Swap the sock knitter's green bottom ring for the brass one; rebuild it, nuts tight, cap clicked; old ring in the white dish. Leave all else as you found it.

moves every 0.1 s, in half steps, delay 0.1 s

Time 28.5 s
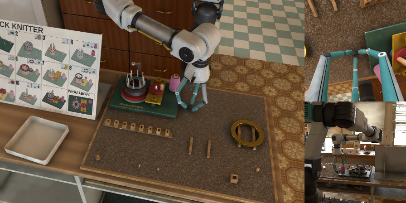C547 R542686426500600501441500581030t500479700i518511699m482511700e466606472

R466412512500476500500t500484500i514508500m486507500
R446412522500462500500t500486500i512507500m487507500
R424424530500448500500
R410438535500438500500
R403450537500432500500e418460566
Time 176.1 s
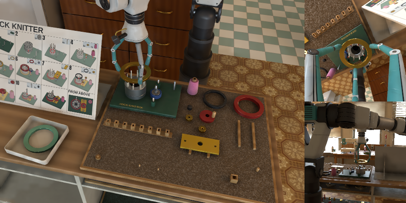C547 R490663440501600499467501594105t500443699i551530699m447531700e428593504

R503500501501500502500
hold
hold
hold
hold
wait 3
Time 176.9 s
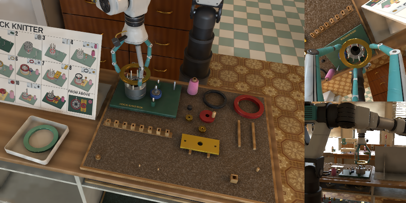C547 R490663440500600500467500594105t500443699i551530699m448531700e428593504

R503506503
R506516504
R506526504
R505530502
R503532501i473486497m529484497
R503530501
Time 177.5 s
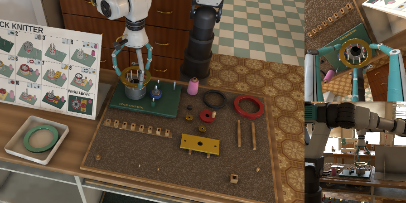C547 R490669441500600500467500594105t500443699i551530699m448531700e428595504

R503520501
hold
R503498501500500500500
hold
hold
hold
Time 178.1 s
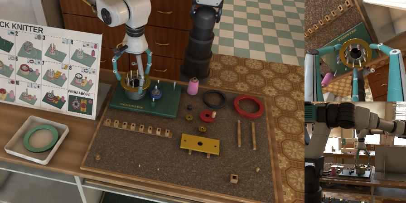C547 R490672441500600500467500594105t500443699i551530699m448531699e428596504

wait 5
R501498502i472487498m528484498
R501502502
R501506502
R503508503
R503508503
R503508501
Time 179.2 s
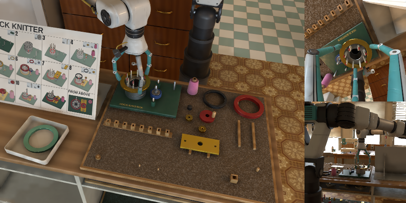C547 R490674441500600500467500594105t500444699i551531700m447531700e428597504

R503512501
R503494501
Rt499518499i472484497
hold
hold
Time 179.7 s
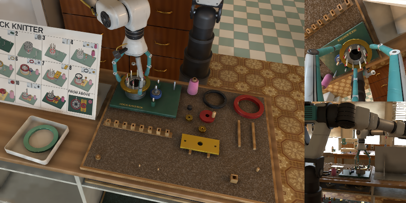C547 R490674441500600500467500594105t500444699i551531700m447531700e428597504

hold
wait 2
R505496502
hold
R505498502
hold
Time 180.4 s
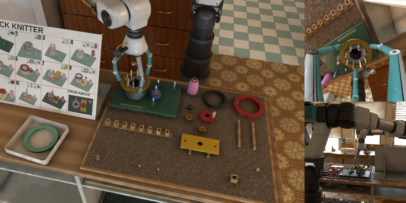C547 R490674441500600500467500594105t500444699i551531700m447531700e428597504

R503500501
R503504501
R503508501504500499500
R503508501506500500500
R503510501
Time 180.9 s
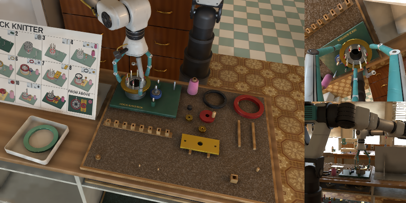C547 R490675441500600500467500594105t500444699i551531700m447531700e428598504

R503510501
R503510503500500500500t499518499i472486497m529484497
R503510503
R503510503
R501510502
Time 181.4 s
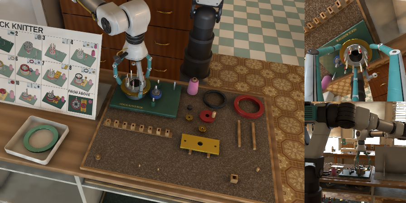C547 R490679441501600503467498594105t500444699i551531700m448532700e429599503

R501510502
R503510501
R503510501
R503510501
R503510503
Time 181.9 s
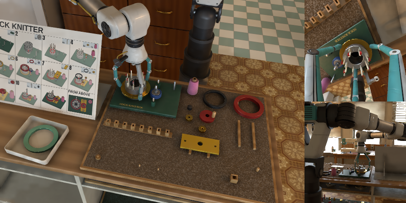C547 R490682441501600503467498594105t500444699i551531700m447532700e429601503

R503508503
R503508501
R503510501
R503510501
R503508501
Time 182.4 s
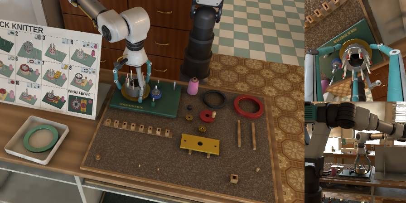C547 R490685441501600503467498594105t500444699i551531700m447532700e430602503

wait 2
Rt499514500i480489499m521488499
Rt500505500i493496500m507496500
R501496502t500499500i501500500m499500500
R501492502t500499500i501501500m499501500
R503478501t500498500i501501500m499501500
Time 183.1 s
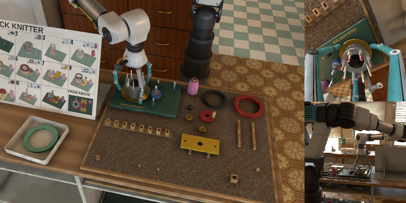C547 R490686441500600502467498594108t500443699i552531700m446532700e430602503

R503458501t500498500i502501500m499501500
R503428503t500493500i505502500m495502500
R507404502t500489500i508504500m492504500
R530392500t500492500i505502500m495502500
R558396496m499500500
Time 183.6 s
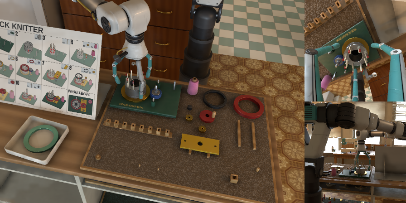C547 R491673441501600502467498594125t500432699i559535700m439536700e429597502

R591428492e533480433
R616464490m501499500e548494416
R632494488500500500500
R636506489498500501500
R636514489
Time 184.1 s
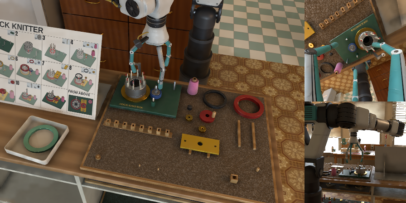C547 R509662439501600502467498594126t500431699i560535700m440535700e437595488

R637516491
R636516489
R636514489
R636514489497500499500
R634516489
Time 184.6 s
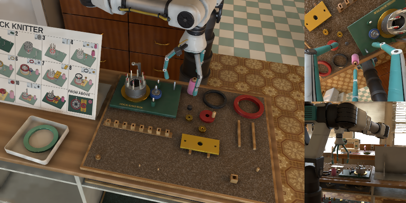C547 R542666435500600502467498594126t500431699i560535700m440535700e462600465

R634516489
R636516489
R636514489
R637516491497500499500
R635516491
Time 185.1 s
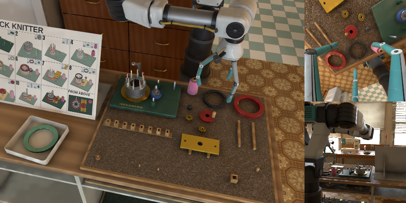C547 R572670432500600501467499594126t500431699i560535700m440535700e489603453

R631520491
R614538491
R591554492
R556558497497500499500
R527548499
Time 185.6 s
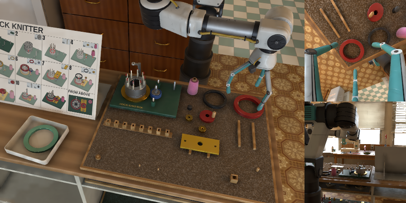C547 R595676430500600501467499594126t500431699i560535700m440535700e509606450

R509530501
R501512502498500501500
R501502502
hold
hold
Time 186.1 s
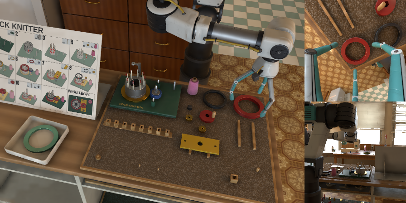C547 R598683430500600500467500594126t500431699i560535700m440535700e512609451

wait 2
R501512502
R501526502
R501536502
R501534502
R501522502
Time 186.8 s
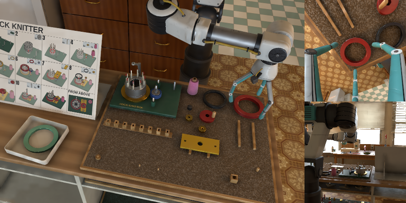C547 R598687430500600500467500594126t500431699i560535700m440535700e512611451

hold
hold
hold
Rt500504501i498499500m502499500
Rt500506501i497498500m504497500
Ri497497500
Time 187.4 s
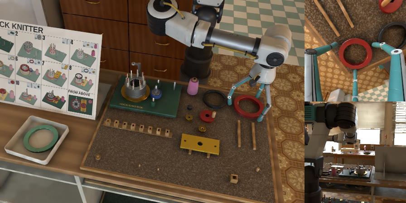C547 R598690430500600500467500594125t500432699i559535700m440535700e512612452

Rt500504500i496497500m504497500
Rt500503500i496498500m504498500
Rt500504500i496498500m504498500
Rt500504500i496498500m504498500
Rt500504500i496498500m504498500
Rt500501500i497498500
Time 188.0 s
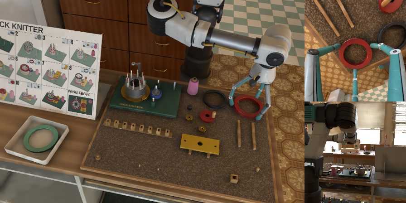C547 R598690430500600500467500594108t500441700i553530700m447530699e512612452

Rt500507499i489494500m511494500
Rt500514499i481489499m519489499
Rt500516499i479488499m522488499
hold
Rm521488499
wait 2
R501486502
R501472502
R492448503
R480430503
R451420507
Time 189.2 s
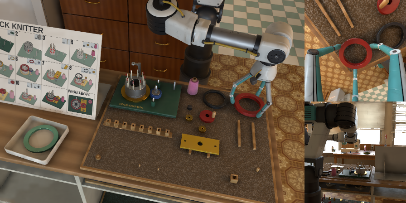C547 R598686430500600500467500594106t500442699i552530700m448530699e511610451

R422424509
R394442513
R381460513
R376474515
R376478515
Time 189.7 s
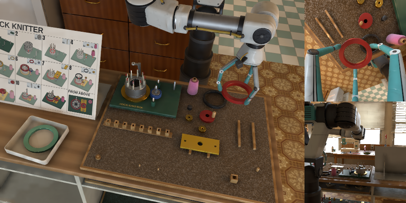C547 R580672431500600499467501594106t500442699i552530700m448530699e493603452

R376478515
R375478514
R375478514i479489499m521487499
R375478514
R378478515
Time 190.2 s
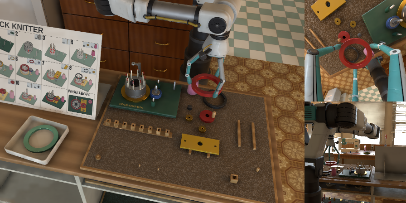C547 R552668434501600499467501594106t500442699i552530700m448530699e467601462

R378478515
R378478515
R376478515
R376478515
R378478515
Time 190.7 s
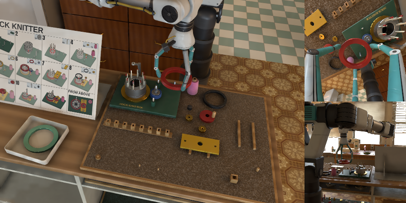C547 R524664437500600500467501594106t500442699i551530700m448530699e445597478

R377478513
R381480513
R396492512
R417510511
R450536508
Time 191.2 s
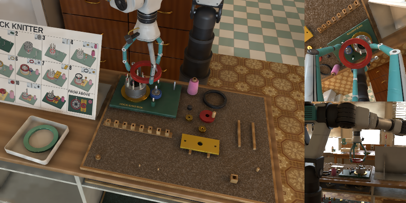C547 R495660440500600500467500594106t500442699i551530700m448530699e429593501

R476554504
R494554502
R502544499
R503524501
hold
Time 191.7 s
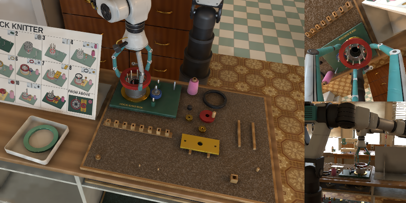C547 R490670441500600500467500594106t500442699i551530700m448530699e428596504

hold
hold
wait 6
R503498501
R503500501
R503502501m522489499
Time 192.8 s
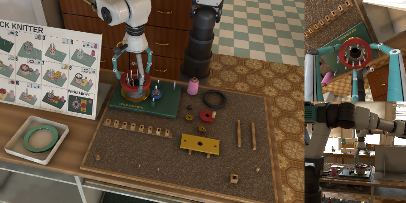C547 R490672441500600500467500594106t500442699i551530700m448530699e428597504

R503504501
R503508501
R503510501
R503510501
R503510501
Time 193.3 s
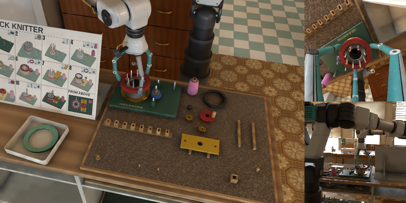C547 R490674441500600500467500594106t500442699i552530700m448530699e428598504

R503510501
R503510501
R503510501
R503508501
R503508501
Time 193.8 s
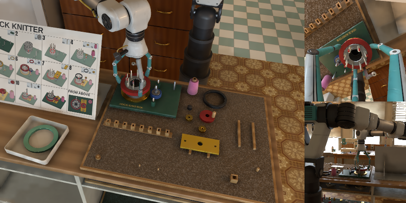C547 R490677441500600500467500594106t500442699i552530700m448530699e428599504

R503510501
R503510501
R503510501
R503510503e499498503
R503510503t500514500i479490499m521487499
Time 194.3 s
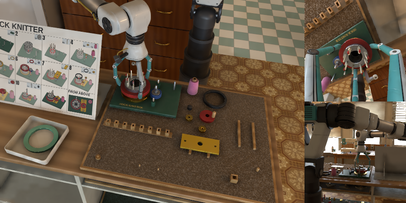C547 R490680441500600500467500594106t500442699i552530700m448530699e429600504

R503510501
R503508501
R503510501
R503510501
R503510501
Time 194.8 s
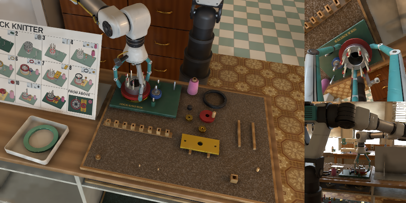C547 R490683441500600500467500594106t500442699i551531700m447530699e429600504

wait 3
Rt500507500i490494500m511494500
Rt500499500i500500501m500500501
R503496501i501501500m499500500
R503494501t500499500i501501500m499501500
R503486503t500498500i501501500m499501500
R501478504t500497500i502501500m498501500
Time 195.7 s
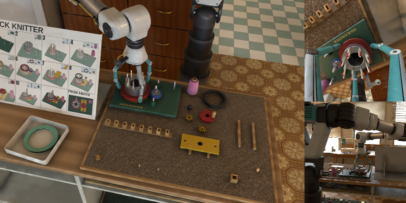C547 R490683441500600500467500594110t500440699i553532700m445531700e429601504

R501472502t500491500i507503500m493504500
R503472501i506503500m495503500
Ri503501500
R503490501
hold
